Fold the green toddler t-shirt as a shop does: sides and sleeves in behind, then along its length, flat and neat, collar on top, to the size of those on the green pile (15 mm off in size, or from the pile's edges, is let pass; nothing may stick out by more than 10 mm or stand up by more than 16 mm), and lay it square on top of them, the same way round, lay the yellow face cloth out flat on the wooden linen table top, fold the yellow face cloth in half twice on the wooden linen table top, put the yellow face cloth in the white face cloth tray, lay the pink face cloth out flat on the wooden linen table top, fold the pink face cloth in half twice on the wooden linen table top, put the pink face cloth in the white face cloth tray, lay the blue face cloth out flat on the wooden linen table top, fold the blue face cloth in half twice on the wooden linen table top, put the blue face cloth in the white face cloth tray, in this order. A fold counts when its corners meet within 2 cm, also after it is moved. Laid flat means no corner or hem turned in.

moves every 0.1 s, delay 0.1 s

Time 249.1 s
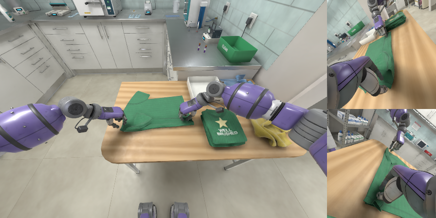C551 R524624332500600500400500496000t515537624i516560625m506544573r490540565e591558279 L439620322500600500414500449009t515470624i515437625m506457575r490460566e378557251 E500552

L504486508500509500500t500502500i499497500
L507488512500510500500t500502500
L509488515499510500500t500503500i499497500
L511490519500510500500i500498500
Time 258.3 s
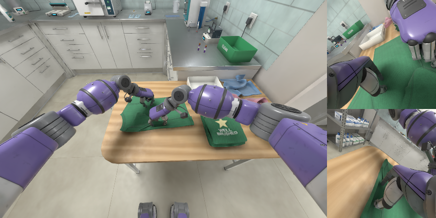C551 R487624324500600500400500492030t514516625i515578626m506544574r490540566e571563289 L472624358500600501411501455007t515469624i515438625m506457575r490460566e414568285 E500552

Lm500500497
R500501499 Lm500500497r500500497
R500501497t501499500i500501499 Lt500499500m500500497r500500497
R500501496 Lt500501501i500500501m500500497r500500497
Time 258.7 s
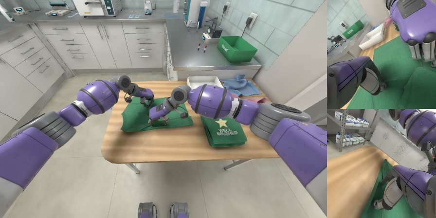C551 R487624324500600500400500492030t515515624i515578626m506544574r490540566e571563289 L472624358500600501411500455000t516462622i516444624m506457571r490460563e414568285 E500552

R501501495 Lt500502501i500499501m500500497r500500497
R501501496 Li500498501r500499498
R501501496t501500501 Lr500499500
R500501496i500500501 Lt500502501m500500501r500499502
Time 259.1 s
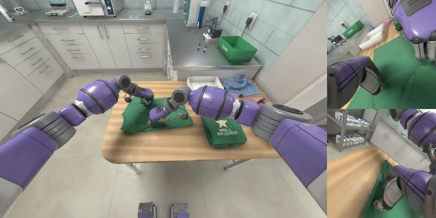C551 R487624323500600500400500492031t515515624i515579625m506544574r490540566e572563289 L472624358500600501411500455000t516463623i517445624m507456568r490460559e414568285 E500552

R500502495 Li499497501m500500502r500500503
R500502495 Lm500500503
R501501496500500500500t502500500i501500500 Lm500500503r500501502
hold
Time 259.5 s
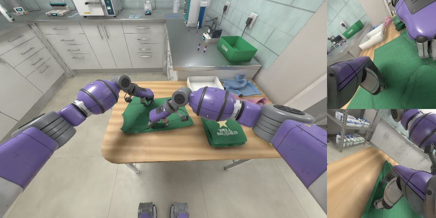C551 R487624321500600500400500492031t514515625i515578625m506544574r490540566e573563288 L472624358500600501411500455000t515464624i516444624m507457569r490459562e414568285 E500552

Rt502499500 Lm500500502r500500502
Rt502499500 Lt500501501
hold
R500499500t501500500
R500493500i500499500
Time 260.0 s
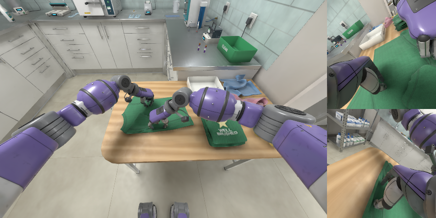C551 R488624320500600500400500492031t515515624i515578625m506544574r490540566e574563288 L472624358500600501411500455000t515464624i516443625m507457572r490459564e414568285 E500552

R500487500t500501500i499498500 Li500499501
R500484501500503500500t500504500i500496500 Lm500500501
R500485501500505500500t500509499i500492499m500500497r500500498 Lt500501500
R502487503500508500500t500513498i501489498r500500497 Lt499500500i500499500
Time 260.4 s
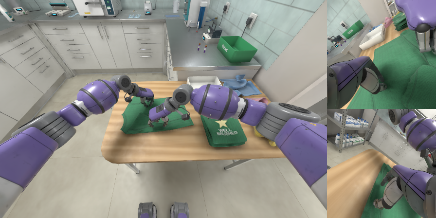C551 R488618320500600500400500495024t516519624i515574625m506544573r490540565e575561289 L472624358500600501411500455000t515464624i516444625m507457573r490459564e414568285 E500552

R504488505500510500500t500499500i499500500m500500501r500500501
R507488509500512500500i499505501m500500502
R509488512500512500500i499505501m500500502
R512489515500512500500m500500501
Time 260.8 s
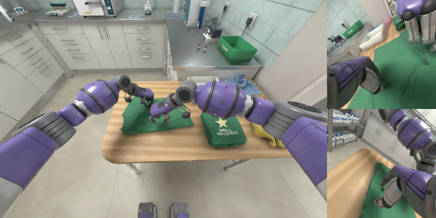C551 R490613323500600500401500511025t515519624i515574625m506544573r490540566e579559288 L472624358500600501411500455000t515464624i516444625m507457573r490459564e414568285 E500552

R515490517500512500500t499500500
R518492520500512500500
R519493523499512500500t500501500
R520495525499512500500t501505500i501495500r500500499
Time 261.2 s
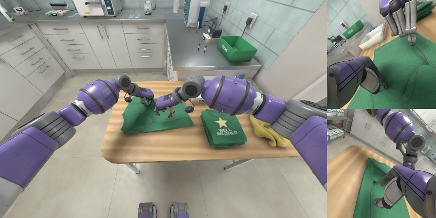C551 R496610330500600500403500525025t515519624i515574625m506543574r490540566e582557287 L472624358500600501411500455000t515464624i516443625m507457573r490459564e414568285 E500552

R521496526500512500500t500502500i500498500r500499500e507492499
R521497525500510500500t500503500i500497500r500500499
R520498524500509500500t500499500i499500500r500500501
R518499522500508500500
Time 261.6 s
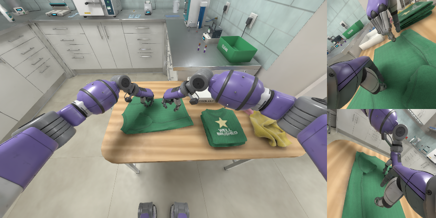C551 R504608340500600499408500540020t515522624i515572625m506543574r490540566e584555286 L472624358500600501411500455000t515464624i516443625m507457573r490459564e414568285 E500552

R516500518501507500500
R509500510
R504501504r500500499
hold
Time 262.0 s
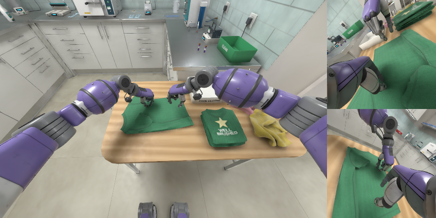C551 R510608346500600500412500547021t515521624i515572625m506543574r490540567e585554286 L472624358500600501411500455000t515464624i516444625m507457573r490459564e414568285 E500552

hold
R501500503500502500500i500499500 L499493500r500500501
R502500507500504500500 L499484500499499500500t500501500i499498500
R503500510500506500500t500504499i501495499 L500482501500496500500t500504500i499496500m500500501
R503500510500507500500t500502500i500499500 L500489501500492500500t500505500i499494500r500500501
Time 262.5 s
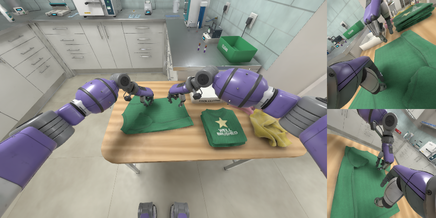C551 R510608348500600500414500550021t515521624i515572625m506543574r490540566e585554286 L471620358500600500411500454000t515465624i516442625m507457573r490459565e413566285 E500552

R504500511500508500500t500503500i500497500 L498493503500489500500
R505500513500508500500t500506499i500494499m500500498r500500498 L496494505500487500500
R505501513500509500500t500499500i500499500m500500501r500500501 L495494508500486500500
R505501514500509500500t500504500i500496500m500500499r500500499 L494494510500485500500
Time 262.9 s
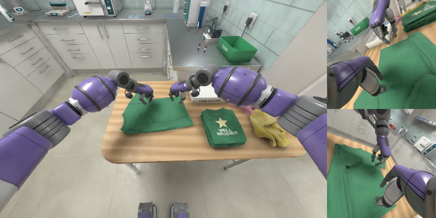C551 R512608352500600500419500558015t515525624i515568625m506543573r490540565e584554287 L471617359500600500418500442007t515469624i515437625m507457574r490459566e411566284 E500552

R505501514500510500500t500499501i500502501m500500501r500500501 L492494514500484500500
R505501514500510500500t500502500i500497500 L490495516500483500500
R505501514500511500500t500499500i500501500 L489496518500482500500
R506501515500511500500i499500500 L489496518500482500500
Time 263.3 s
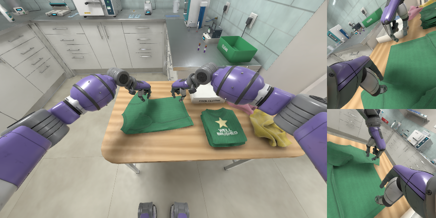C551 R514608358500600499428500569013t515526624i516567625m506543574r490540566e582554288 L467615364500600500433500425007t515469624i515437625m507457574r490459566e411565285 E500552

R506502515501512500500t500504499i500496499r500500499 L488497519500482500500
R506502514501512499500t500501500i500498500r500500501 L488498520500482501500
R506503513500511499500t500501500i500498500r500500501 L488499520500481501500
R506502513500511500500t500505500i500495499m500500498r500500498e495497504 L489499518500481500500
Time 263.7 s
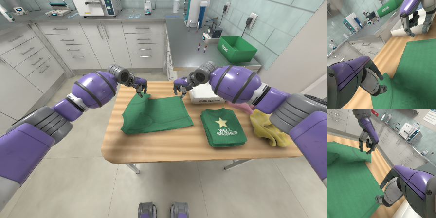C551 R516609364500600500440500580010t515528624i515564625m506543574r490540566e580554289 L463614372500600499455499411007t515469624i515437625m507457574r490459566e413565287 E500552

R506503513500511500500t500499501i500501500m500500501r500500499 L489500516500481500500
R505502512500511500500t500502500i500497500m500501500 L491500514500482501500
R505505511500511500500t500499501i500502501m500500501r500500501 L492502512500483501500
R505507510500511500500t500504499i500497499 L492504512501483500500
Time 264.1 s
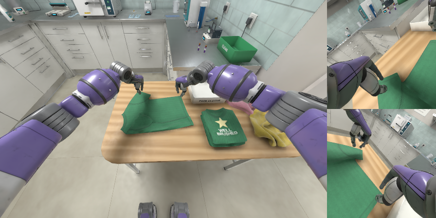C551 R519610369500600499455501589009t515530624i515563625m506544574r490540565e577554291 L458614379500600499482499402007t515469624i515437625m507457574r490459566e419564290 E500552

R505510509500511500500t499500500i500501500m500500501r500500501 L493507511501483500500
R504510509500510500500 L494508510500484501500e512498506
R504512508501509499500 L494509509500485501500
R504513507501509499500t500499500 L494509509500486501500
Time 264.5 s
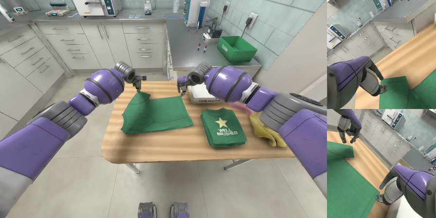C551 R521613373499600499467501594008t515531624i516563625m506543574r490540566e575556291 L456616383500600499503499400007t515469624i515437625m507457574r490459566e423564291 E500552

R504512506500508500500 L495509507500487500500
R503511506500507500500 L496508506501488500500
R503510505500506500500t501505499i500496499m500500499r500500499 L496509505501490500500
R502509504500505500500t501500500i499500500m499500500r499500500 L497507505500492500500
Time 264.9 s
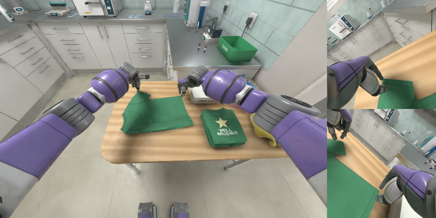C551 R522618375500600499478500598009t515530624i516564625m506544574r490540566e572558292 L453619386500600499522499402007t515469624i515437625m507457574r490459566e428563293 E500552

Rt500503499i500497499m500500499r500500499 L498504503500495501500
Rt500498501i500502501m500500501r500500501
hold
hold
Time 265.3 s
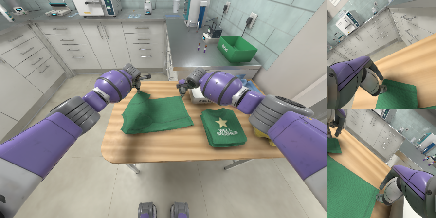C551 R523620377500600499482501598005t515532624i516562625m506544574r490540566e570559292 L452621388500600500529500404007t515469624i515437625m507457574r490459566e432563294 E500552

R499502500 L501501500
R498504500500501500500 L501502500
R497505499 L502503499500500499500
R497505498 L501503499
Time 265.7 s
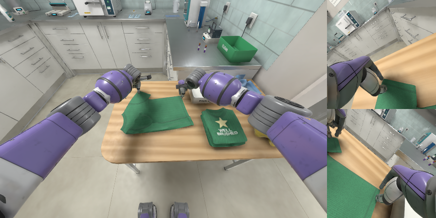C551 R522621376500600499483501599008t515530625i516564626m506544575r490540567e569560292 L453622387500600500529500404007t515469624i515437625m507457574r490459566e432563294 E500552

R497504499501500499500 L501503499
R497503499 L501503499
hold
hold
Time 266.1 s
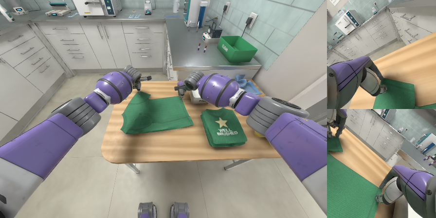C551 R521623376501600500483500599008t515530625i516564626m506544575r490540567e569560292 L453623387500600500529500404007t515469624i515437625m507457574r490459566e432564294 E500552

R500500500
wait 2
R500501500 L500501500
R500503500 L500502500
R500504500 L500503500
R500503501 L500503500
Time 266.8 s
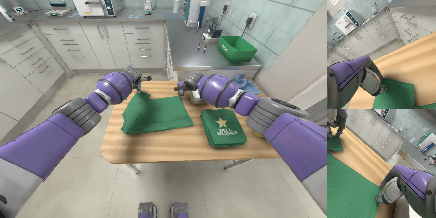C551 R521624376501600500483500599008t515530625i516564626m506544575r490540567e569561292 L453623387500600500529500404007t515469624i515437625m507457574r490459566e432564294 E500552

R500503500 L500503500
R500503500 L500503500
L500504500
R500504500 Li500499501
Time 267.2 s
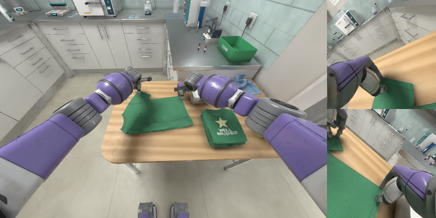C551 R521624376501600500483500599008t515530625i516564626m506544575r490540567e568561292 L453624387500600500529500404007t515469624i515437625m507457574r490459566e433564294 E500552

Lt501501500
Ri499499499
hold
R501503500 Lt501501501
hold
Rt501500500
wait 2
R500503501498500500500 L500504500498500500500i499498501
R500504502494500499500 L500503500497500499500t501501500
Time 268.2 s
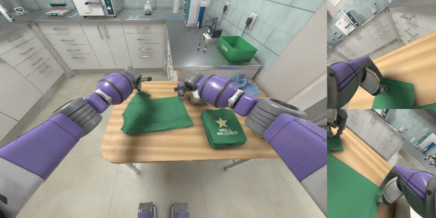C551 R521624376501600500483500599008t515530624i515563625m506544575r490540567e568561292 L453624387500600500529500404007t515469625i515438625m507457574r490459566e433564295 E500552

R500504502493500499500t501500500 L500503500496500499500i499497500
Ri500501501 L499504500
hold
hold
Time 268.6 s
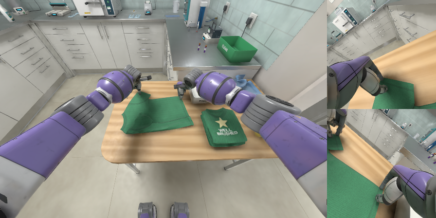C551 R521624377501600494483506598007t515530624i515562625m506544575r490540567e565560294 L453624387501600497529497404008t515470625i515438625m507457574r490459566e435563295 E500552

Ri500503501 Lt499500500
Rt499500500 L500503500
Ri499503501
R500504499 Li499497501
Ri499504501
Rt500501500i500501500 Lt500497499i500499500
R501504499 L500503499t501493498i501505499m500500499r500500499
R501504498i500499500 Lt501489497i501509497m500500497r500500497
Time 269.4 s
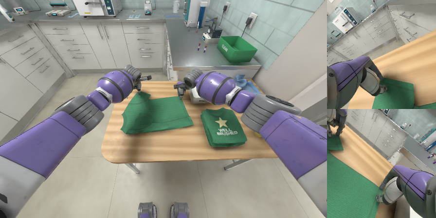C551 R521624377501600494483506598007t515531624i515562625m506544575r490540567e565560294 L453624387501600497529496404007t515468624i515437625m507457574r490459566e435563295 E500552

R501504497t501505499i501494499m500500498r500500498 L500503498t501489497i501510497
Rt501509497i502490497m500500497r500500497 L500503498i501506498m500500497r500500497
R501504497t501511497i502489497m500500497r500500497 L500502498m500500497r500500497
Rm500500497r500500497 L500502498i500502500m500500497
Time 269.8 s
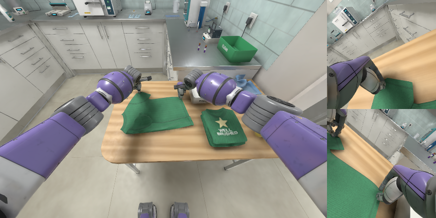C551 R521624376501600494483506598000t516537623i517555623m506544573r490540564e566560293 L453624387501600496529496404000t516458621i517447622m507456571r490459562e434563295 E500552

R500502498m500500497r500500497 L500502498m500500497r500500497
R500503498t500506498m500500497r500500497 L500503498t500498500m500500497
R501503498i500495498m500500497r500500497 Lt500497499i500503499m500500497r500499497
R501504497i501494498m500500497r500501497 L500504498m500500497r500499497
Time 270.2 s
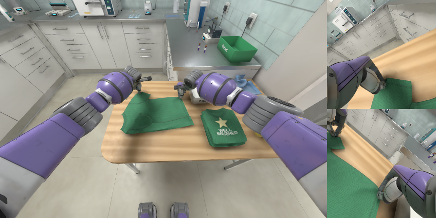C551 R521625375501600494483506598000t516538623i517554624m506544569r490540561e566560293 L454624386501600496529496404000t515458622i517446623m507456567r490459559e433564295 E500552

Rm500500497r500501497 L500504498t501496499m500500497
Rm500500497 L500503498m500499498r500499498
Rm500500497r500501498 Lm500499498
Rt500506498 L500504499i501504499
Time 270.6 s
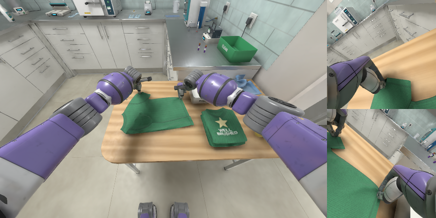C551 R521625375501600494483506598000t516538623i517553624m506544565r490541557e567560293 L454624386501600497529496404000t515458622i517446623m507456564r490458556e433564294 E500552

Rm500501498r500501499
Rr500501499
hold
hold
L500503499
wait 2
R501502498 L500501500
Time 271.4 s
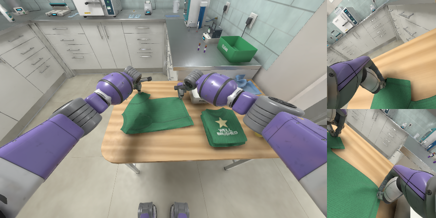C551 R521625375501600494483506598000t516538623i517553624m506545563r490543556e567560293 L454624386501600497529496404000t516458622i517447623m507455563r490457556e433564294 E500552

R501500498 L500499500
R501498499 L500497500t500496499
R500495500 L500496500
R500494500 L500496500t500499500i500502500m499500502r500500502
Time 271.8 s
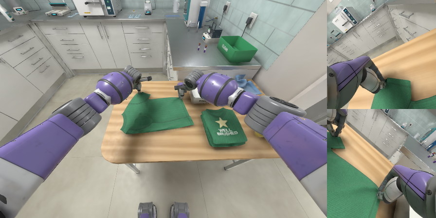C551 R522624374501600493483507598000t516538623i517553624m506545563r490543556e568560293 L454624385501600496529496404000t515458622i517447623m507455563r490457556e432564294 E500552

R501495499t500507498 Lt500506501i499496501m499501507r500502506
R501497499 Lt500510502i498492502m500500507r500504507
L500500500m500501508r500502507
Lt500508501i499492501r500500505
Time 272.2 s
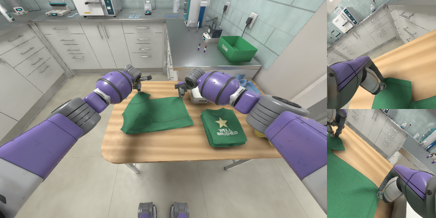C551 R522622374501600493483507598000t516538623i517554624m506545563r490543556e568559293 L454623385501600496529496404002t515465624i516441625m506456569r490461562e432564294 E500552

Lt500504500i500497500m500501504
L500499500501500500500t500506500i500495500m500500502
Lt500502500i500498500
Lt500506500i500494500
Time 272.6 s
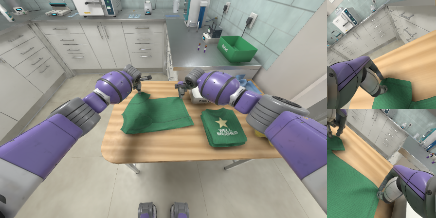C551 R522622374501600493483507598000t516538623i517554624m506545563r490543556e568559293 L454622385501600497529497404011t515472624i516435625m506457574r490460566e432564294 E500552

Lt500502500i500498500
Lt500506500i499494500
hold
hold
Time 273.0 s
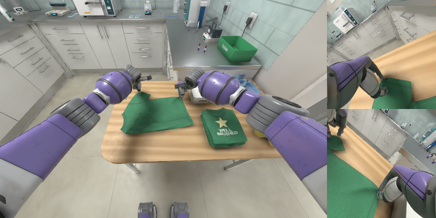C551 R522622374501600493483507598000t516538623i517554624m506545563r490543556e568559293 L454622385501600497529497404018t515476624i515430625m506457574r490460566e431564294 E500552

Li500499500
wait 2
Lt500497500i500503500
L501500500t501493499i501507499m500500498r500500498
L501501500499500500500t500500501i500501500m499500500r500500501
L501501501t500497499i500504499m500500499r499500500
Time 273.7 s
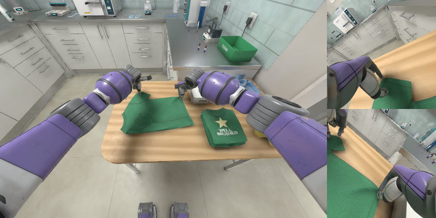C551 R522622374501600493483507598000t516538623i517554624m506545563r490543556e568559293 L454622385501600497529497404017t515476624i515431625m506457574r490460565e432564294 E500552

L501501501t499500500i499500500m500500501r500500501
L501501501t500498500i500501500
Lt500495499i500504499m500500499r500500499
Lt501490498i501509498m500500497r500500497
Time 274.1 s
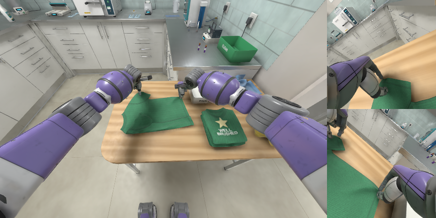C551 R522622374501600493483507598000t516538623i517554624m506545563r490543556e568559293 L454623386501600496529496404015t515474624i515432625m506457574r490460566e433564294 E500552

Lt500501500i500499500m500500501r500500501
Lt500499500i500501500m500500501r500500501
Lt499505502i499496502m500500502r500500502
L500502500
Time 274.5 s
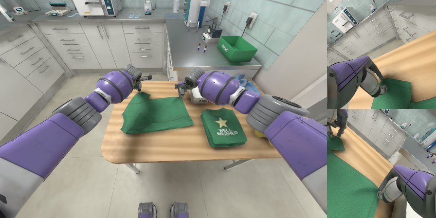C551 R522622374501600493483507598000t516538623i517554624m506545563r490543556e568559293 L454623386501600496529496404009t515470623i516435624m506457573r490460566e433564294 E500552

hold
L500503500t500501500
L500502500
L500503499
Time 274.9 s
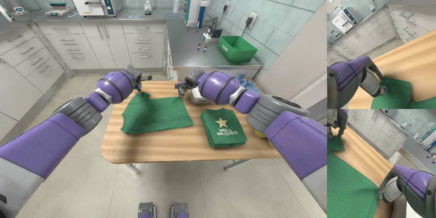C551 R522622374501600493483507598000t516538623i517554624m506545563r490543556e568559293 L454623386501600496529496404013t515473625i515433626m506457574r490460566e433564294 E500552

L500503499
Li500500499
L500503500499500500500t500499500i500502499
L500503499
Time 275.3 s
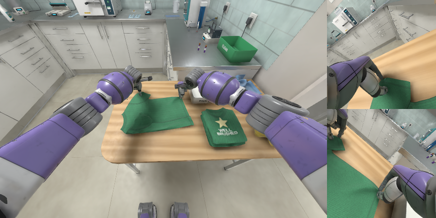C551 R522622374501600493483507598000t516538623i517554624m506545563r490543556e568559293 L454624386501600497529496404013t515473624i515433625m506457574r490460566e434564294 E500552

Lt500496499i500504499
Lt501492498i501507498m500500498r500500498
Lt501489497i502511497m500500497r500500497
Lm500500497
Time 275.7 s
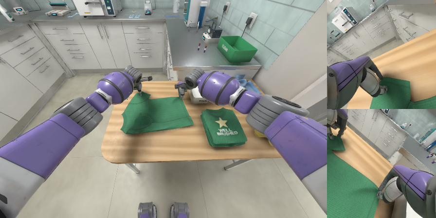C551 R522622374501600493483507598000t516538623i517554624m506545563r490543556e568559293 L454624386501600496529496404008t515470624i515437624m506457573r490460566e433564294 E500552

Li501505499m500500497r500500497
L500501500t500499500i500500501m500500497r500500497
L500502500t500501501i499498501m500500497
Lt500502501i499497501m500500497r500500497
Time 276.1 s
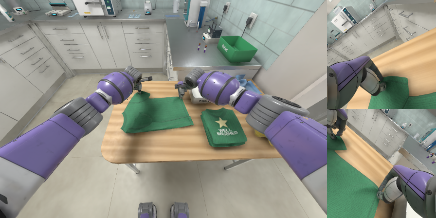C551 R522622374501600493483507598000t516538623i517554624m506545563r490543556e568559293 L454625385501600496529495404000t515463622i517444623m507457569r490460561e434564294 E500552

Lt500503501i499497501m500499498r500499498
Lt500504502i499496502m500499500r500499499
Lr500499501
Lt500504501i499496501m500500502r500500503
L499503499t500504501i499496501m500502504r500501505
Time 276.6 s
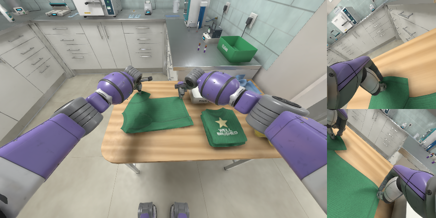C551 R522622374501600493483507598000t516538623i517554624m506545563r490543556e568559293 L455624386501600496529496404000t515464623i516442624m507456567r490459559e434564294 E500552

Lt500504501i499496501m500501504r500501505
L500503498t500502501i499497501m499500506r500501504
Lt500499500i500499500m499499503r500500502
L499503498t501494499i501504499m500499500r500500499
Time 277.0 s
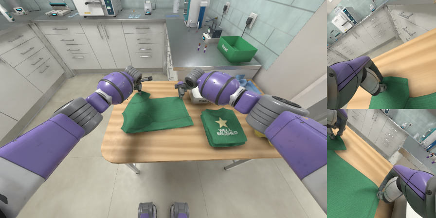C551 R522622374501600493483507598000t516538623i517554624m506545563r490543556e568559293 L455624385501600496529496404002t515466624i516441624m507457572r490460565e433564294 E500552

Lt501491498i501508498m500500497r500500497
L500502499m500500497
Lt501493498i501505499m500500497r500500497
L500502500m500500497r500500497
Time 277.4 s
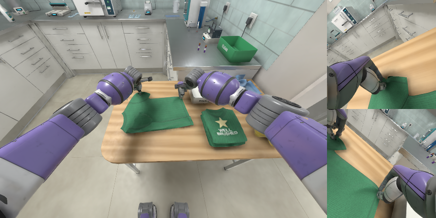C551 R522622374501600493483507598000t516538623i517554624m506545563r490543556e568559293 L454624385501600496529495404000t516461623i516445623m506457571r490460563e433564294 E500552

L500502499i501505498m500500497
Lt501493498i501506498m500500497r500499497
Lm500500497
L500502499m500500497r500499497
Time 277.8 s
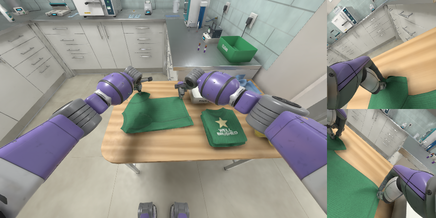C551 R522622374501600493483507598000t516538623i517554624m506545563r490543556e568559293 L455624385501600496529496404000t516460623i517445624m506456567r490460560e433565294 E500552

Lm500500497
L501502499m500499498r500499498
hold
Lm500499499r500499499
